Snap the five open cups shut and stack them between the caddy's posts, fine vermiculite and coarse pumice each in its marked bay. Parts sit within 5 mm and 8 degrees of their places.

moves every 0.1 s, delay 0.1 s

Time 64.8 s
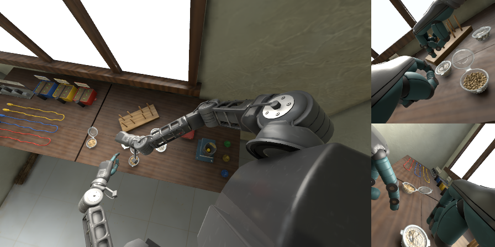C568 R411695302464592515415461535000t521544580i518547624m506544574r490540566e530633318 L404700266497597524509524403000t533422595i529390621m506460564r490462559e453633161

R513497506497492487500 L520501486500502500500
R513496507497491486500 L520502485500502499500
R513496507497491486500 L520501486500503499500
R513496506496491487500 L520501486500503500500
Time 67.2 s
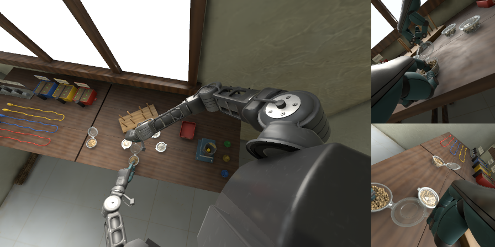C568 R427704304500600500401500515000t521544580i518547624m506544574r490540566e530623332 L420717258500597525503525403000t533422595i530388620m506460564r490462559e462637155

R499487488 Li499503501
R498483484
R498482479 L501502499i499504502
R498485475
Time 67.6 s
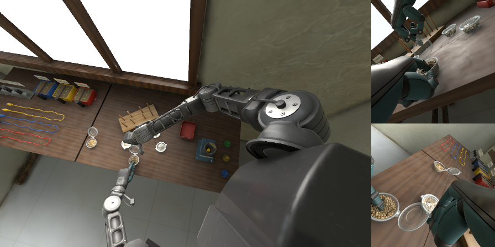C568 R426699299500600500401500515000t521544580i518547624m506544574r490540566e530623331 L421717258500597526503526403000t533422595i529388620m506460564r490462559e462638156

R498489472e491502493 Li499504502
R497493471e490503491 Li499505502
R497497471e490505488
R498501472
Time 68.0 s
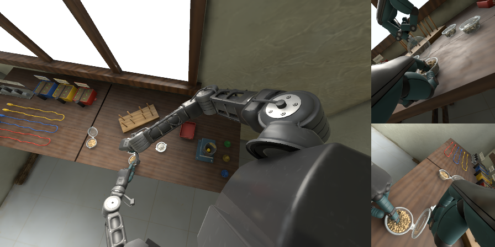C568 R425695287500600500401500515000t521544580i518547624m506544574r490540566e526624329 L421717258500597526503526403000t533422595i529389621m506460564r490462559e462637156

R498504478 Li499505502
R499505485 Li499506502
R500504491
R500503494 L501501499
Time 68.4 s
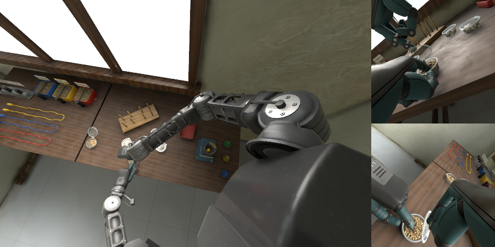C568 R424696279500600500401500515000t521544580i518547624m506544574r490540566e524626323 L421717258500597526503526403000t533422595i529389621m506460564r490462559e462637156

L500495498i499506502
L500486497
L500478494
R500501500 L499474490i501498499
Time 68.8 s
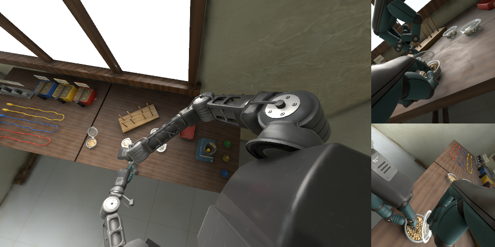C568 R424697278500600500401500515000t521544580i518547624m506544574r490540566e523627322 L421713258500597525503525403000t533422595i528395623m506460564r490462559e462637154

R499503498 L498476482i501496499
R499507496 L497478476
R499511494 L497482472i500498499
R500515492 L497485473
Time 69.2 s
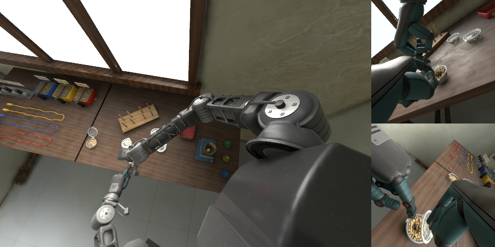C568 R424698277500600500401500515000t521544580i518547624m506544574r490540566e523627321 L420703250500597524503524403000t533422595i529391622m506460564r490462559e461633144

R500518493 L498491478
R500520496 L498495485i500499500
R500517498 L499498493
R500514499
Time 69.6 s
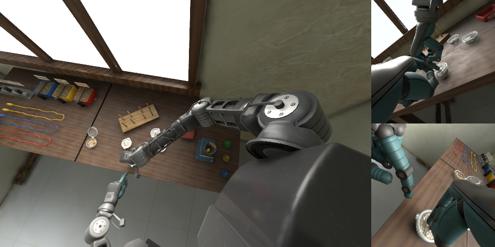C568 R423705274500600500401500514000t521544580i518546624m506544574r490540566e522630317 L419700242500597524503524403000t533422595i529390621m506460564r490462559e461629135

R502516500i499502501
R504519499i499506502
R506518499i498508503
Ri498510504
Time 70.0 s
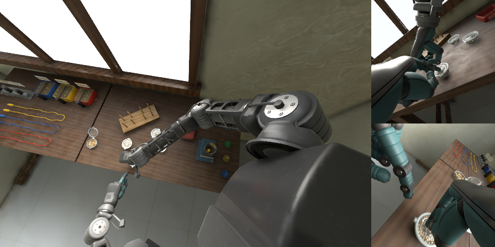C568 R421707275498600500401498514000t521544580i519538620m506544574r490540566e522630315 L418700242500597525503525403000t533422595i529390621m506460564r490462559e461629134

R510509499i498512505e501499502
R510500500i498513505
R507487502501500499500i498512504
R503475504i498511503
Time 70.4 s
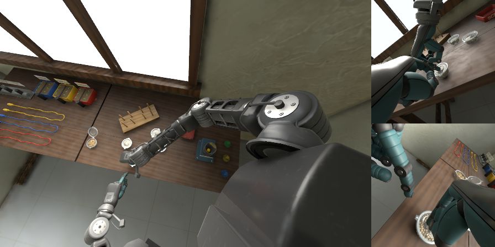C568 R424706274500600499401500514000t521544580i518547624m506544574r490540566e522630317 L419700241500597524503524403000t533422595i529390621m506460564r490462559e461629135

R500469505i499503501
R500475503i499500500
R501486501i500498499
hold
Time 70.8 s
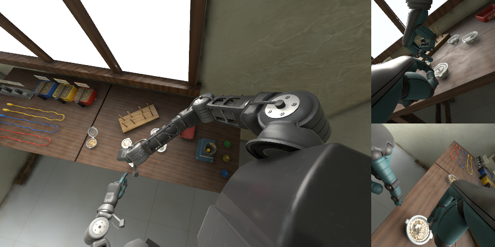C568 R424695276500600500401500514000t521544580i517550625m506544574r490540566e523628321 L419700241500597524503524403000t533422595i529390621m506460564r490462559e461629135

hold
Ri500499500
Ri500498500 B500500501
Ri500499500 B502495510
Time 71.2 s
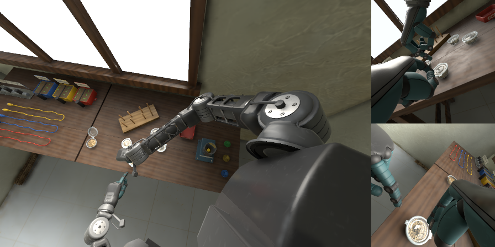C568 R424695276500600500401500514000t521544580i517548625m506544574r490540566e523627322 L419700241500597524503524403000t533422595i529390621m506460564r490462559e461629135

R500500500i500501500 B505486526
Ri500501500 B507476544
B508468558
B508464565
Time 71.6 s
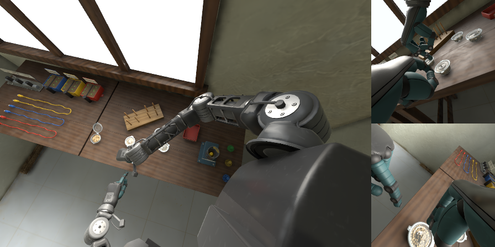C570 R419697274500600500401500512000t521544580i518546624m506544574r490540566e519629321 L415702239499597525505525403000t533422595i529390621m506460564r490462559e457631134

B507464565
Ri500502501 B505467557
B502475545
B500485528
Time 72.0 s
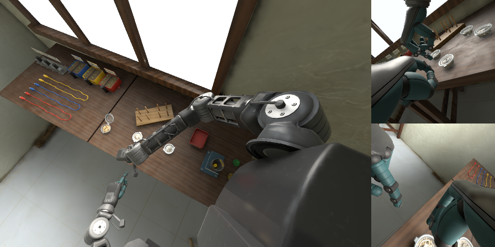C569 R423696273500600500401500513000t521544580i518546624m506544574r490540566e522628318 L418701238500597525504525403000t533422595i529390621m506460564r490462559e460630132

hold
hold
hold
hold
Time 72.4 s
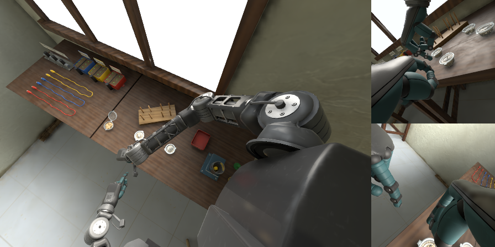C569 R424696274500600500401500516000t521544580i518547624m506544574r490540566e524628318 L419700239500597525501524403000t533422595i529390621m506460564r490462559e460630132

hold
hold
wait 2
R500499500e500502501 Le499502499
Re500505502 L500499500e499504497
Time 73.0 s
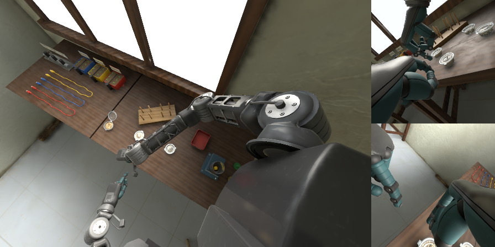C569 R425696274500600500401500516000t521544580i518547624m506544574r490540566e524628318 L419700239500597524501524403000t533422595i529390621m506460564r490462559e459630132

Re500507503 Le498506496
Re500508504 Le498507495
Re499510505 Le498509495
Re499512505 Le497510494
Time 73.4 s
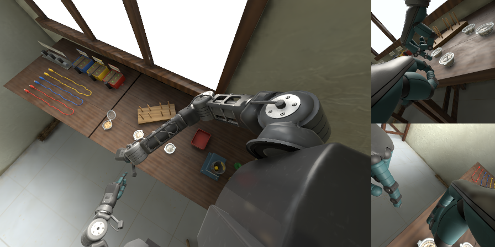C569 R424692274500600500401500515000t521544580i518547624m506544574r490540566e523627320 L419696240500597524502524403000t533422595i529390621m506460564r490462559e460628131

Re499513505 Le497511494
Re499514505 Le497513494
R500499500e499515506 Le497514494
Re498516506 L500499500e496514493
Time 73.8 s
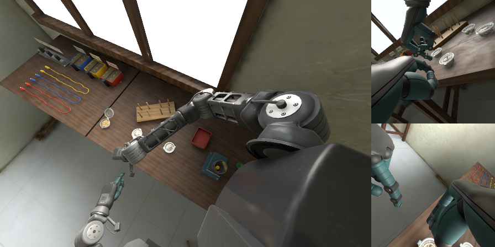C569 R423686272500600500401500515000t521544580i518547624m506544574r490540566e522626320 L417690238500597524502524403000t533422595i529390621m506460564r490462559e457627127

Re498516506 Le496514493
R501500500e498516505 Le496515494
Re498516505 Le496515495
Re497516504 Le496515495
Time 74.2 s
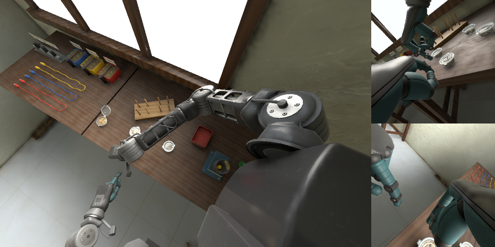C569 R423676276500600500401500515000t521544580i518547624m506544574r490540566e521623326 L417681241500597524502524403000t533422595i529390621m506460564r490462559e455623128

Re496516504 L500500500e496515495
Re496516504 Le496515495
Re496516504 L501500500e496515496
Re496516503 Le496515496
